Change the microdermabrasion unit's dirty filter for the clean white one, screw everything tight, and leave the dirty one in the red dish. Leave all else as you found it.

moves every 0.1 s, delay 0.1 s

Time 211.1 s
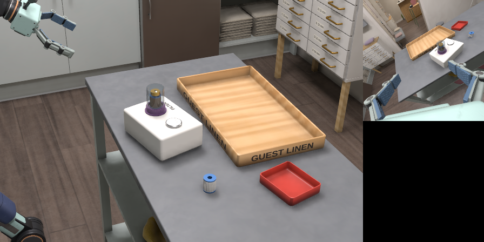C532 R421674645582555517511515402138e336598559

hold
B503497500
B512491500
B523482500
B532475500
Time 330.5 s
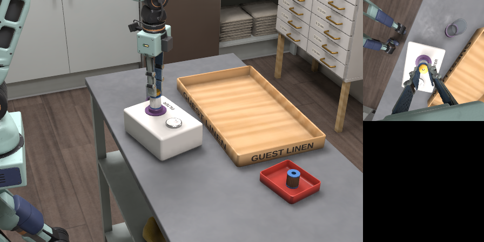C532 R482701624501600501554499584025e409601586

R500500500499555501500
R500500500499555501500
R500500500499555500500
R500500500499555500500
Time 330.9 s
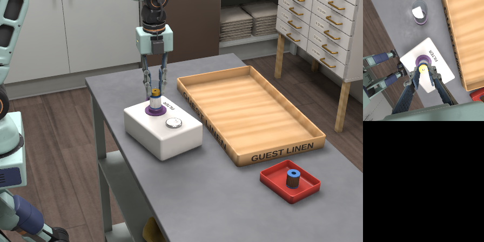C532 R482702624500600501600500506025e407601590

R500500500499556500500
R500500500499552500500
R500500500499544500500
R500500500499534500500
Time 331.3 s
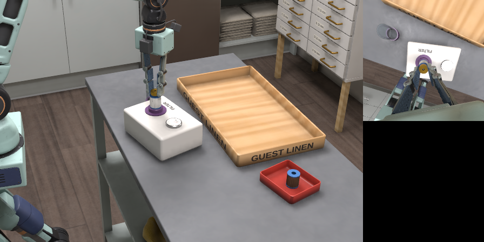C532 R482702624500600500579500439025e407601592

R500500500499523500500
R500500500500516500500e498500506
R500501500500514500500e494501517
R500501500499515500500e489504529
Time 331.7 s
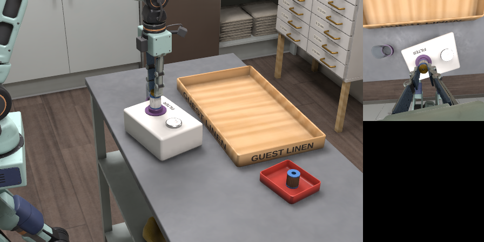C532 R482702624500600501548501412025e405601596

R500501500499516500500e487507537
R500500500499514500500e487508535
R500499500499509499500
hold
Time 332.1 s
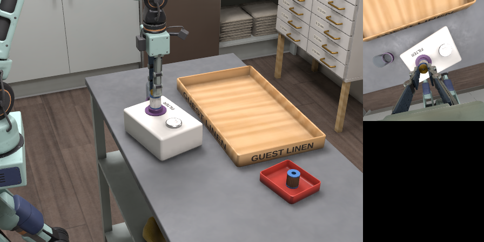C532 R482702624500600500530500405025e401603608

R500499500500502500500
hold
R500499500500501500540
R500499500500501500540
R500500500500501500540
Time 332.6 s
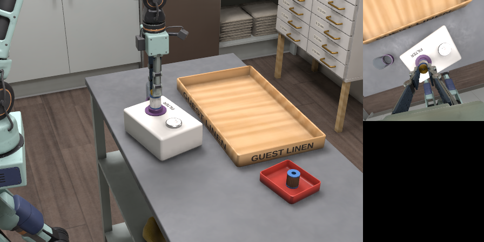C532 R482702624500600500529500404030e401603608

R500500500500501500539
hold
R500500500
hold
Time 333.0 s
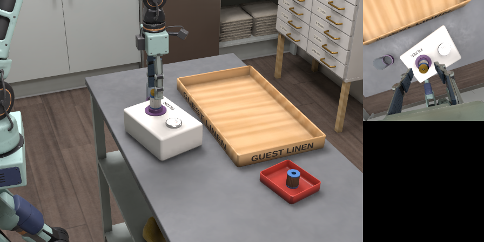C532 R482701624500600500528500404074e401603608

hold
R500496500
R500485500e496500502
R500477503500498500500e492498501
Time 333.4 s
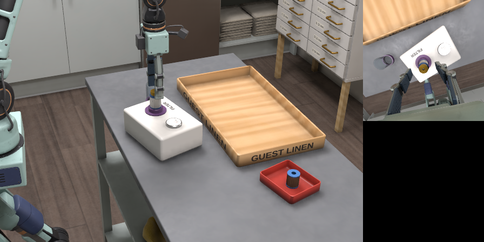C532 R482700624500600500528500404074e400603608

R499479511502493498500e491496496
R499486517503486495500
R499496518504476492500
R500503517504469489500
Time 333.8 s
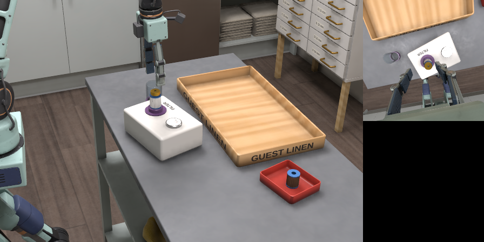C532 R482692629505600504543501410074e396602606

R500505513503467487500
R499504512502467487500
R499503513500467486500
R500504512499468486500
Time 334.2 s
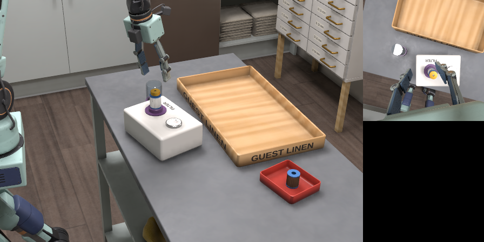C532 R482694635521597514581491442074e391597598

R500504512497468487500
R500504512495467488500
R499504513493467489500
R499504513491467490500
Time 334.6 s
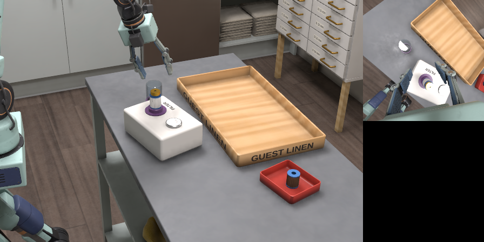C532 R482696641531593521595471488074e388596592

R500504513490467491500
R499505512489467493500
R499505512489467493500
R499504512489467492500
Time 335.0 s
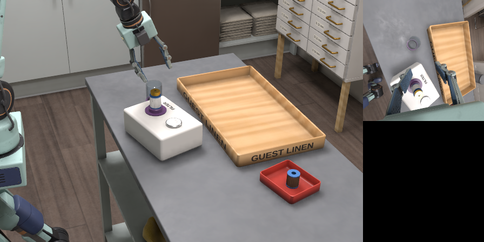C532 R481698646532592522583462540074e389596593

R499504513489467492500
R499504513489467492500
R499505513489467493500
R499505512488467493500
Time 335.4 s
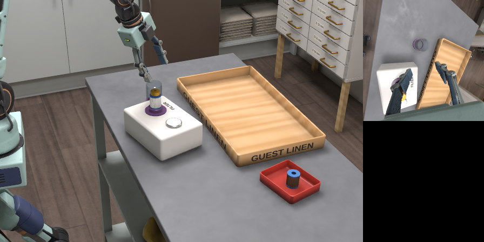C532 R481700652532592522547464580074e391597595

R499504512488467494500
R499504512488467496500
R499505512487467498500
R499505512486468500500
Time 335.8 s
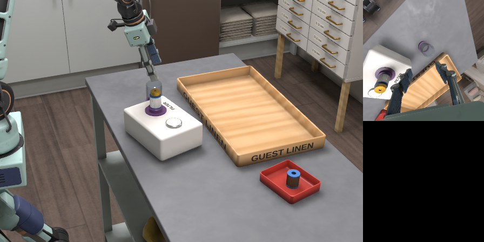C532 R481702657529594520499480598074e394598598

R499505511486468503500
R499505511487467505500e518512519
R499506511488467506500
R498506512489467507500
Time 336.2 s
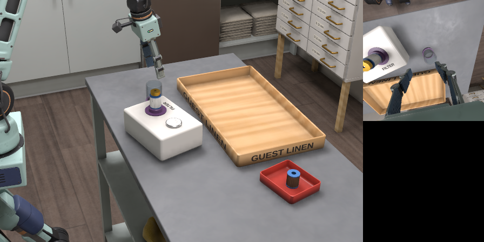C532 R480704662516598511452498588074e402603605

R498508513490467508500
R498511514492470508500
R499517513495479506500
R499518511498488504500
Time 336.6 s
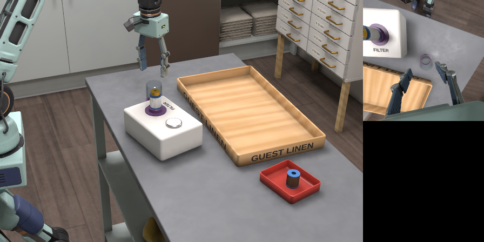C532 R479709669501600501416501554074e414613615

R499511506
R500502502500499500500
hold
R500500500
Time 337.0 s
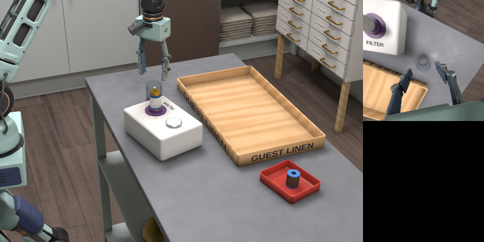C532 R479712670500600500414500551074e416615617

R500504500
R500513500
R500522500
R500526501
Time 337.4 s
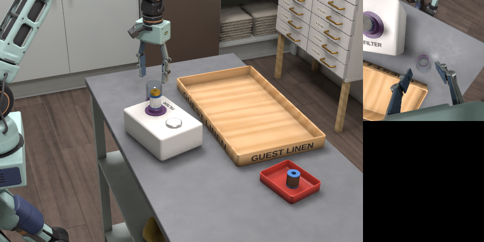C532 R479716670500600500414500551074e416615617

R500524501
R500520500
R501513500
R500506500
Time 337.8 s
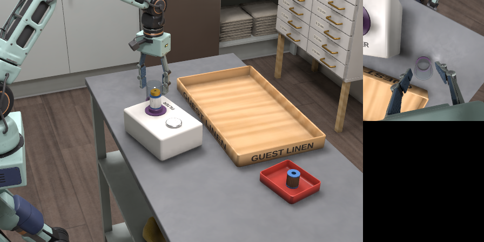C532 R479725671500600500414500551074e419618620

hold
hold
R500500500500500500460
R500500500500500500460
R500500500500500500460
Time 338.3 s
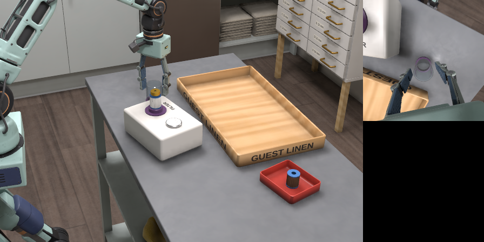C532 R479726671500600500414500551074e419619620

R500500500500500500460
R500500500500500500460
R500500500500500500490
R500500500500500500490
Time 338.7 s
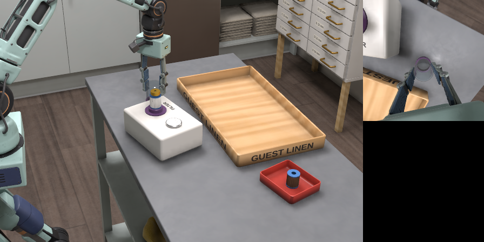C532 R479726671500600500414500551051e419619620

R500490500500500500490
R500475500500499500500
R500464500500490500500
R500459500500477500500
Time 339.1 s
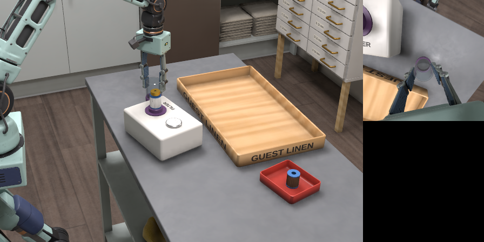C532 R479721671500600500414500550051e418617619

R501462500500468500500
R501466499500465500500
R500470498500464501500
R500471495500464501500
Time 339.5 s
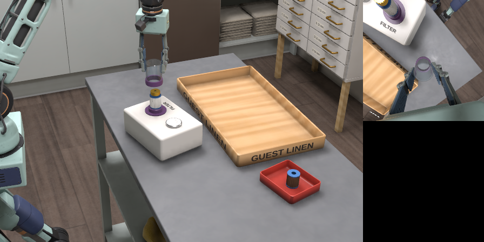C532 R479703670500600500400500502051e417612612

R501472491500464500500
R501474488500465500500
R501477483500465501500
R501480479500464501500e495491485
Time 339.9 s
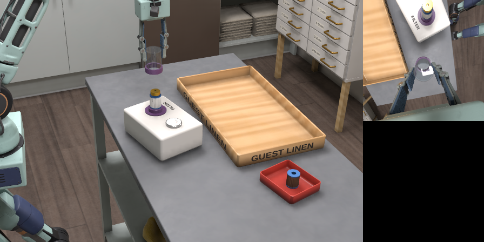C532 R480693667501600500410501456051e416610607

R502485475500464501500
R502488473500464500500
R502492471500464500500
R501495470500464500500
